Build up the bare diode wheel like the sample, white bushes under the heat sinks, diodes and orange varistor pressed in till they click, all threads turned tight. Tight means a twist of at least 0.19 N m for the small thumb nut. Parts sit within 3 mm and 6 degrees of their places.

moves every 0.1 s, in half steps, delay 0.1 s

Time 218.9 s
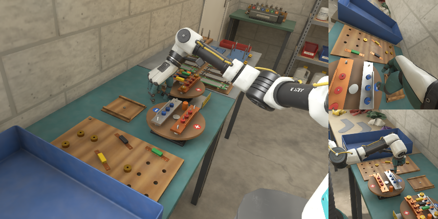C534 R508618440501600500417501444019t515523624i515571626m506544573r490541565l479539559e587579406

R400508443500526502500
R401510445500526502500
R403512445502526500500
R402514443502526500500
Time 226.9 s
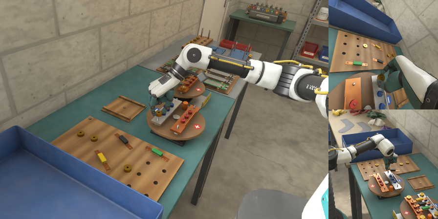C534 R511621426500600500411500455011t515528624i515564626m507544567r490541560l479540554e605571408

hold
R498498498
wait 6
R502498498
R502502500
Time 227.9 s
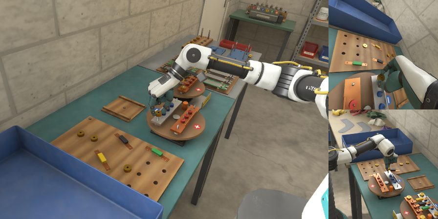C534 R511621426500600500411500455011t515528624i515564626m507544567r490541560l479540554e604571408

R502504500
R502504498
R502504498
R500502498
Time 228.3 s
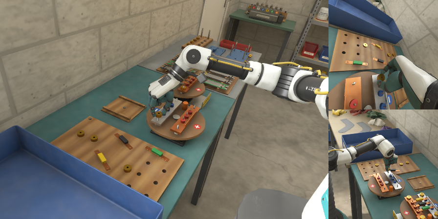C534 R511622426500600500411500455011t515528624i515564626m507544567r490541560l479540554e605572408

R500504498
R500504498
R500506498
R500506498
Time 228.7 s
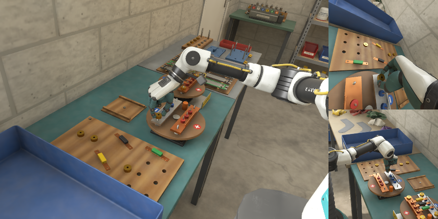C534 R511623426500600500411500455011t515528624i515564626m507544567r490541560l479540554e604573407

R499508496
R501508496
R502506498
hold
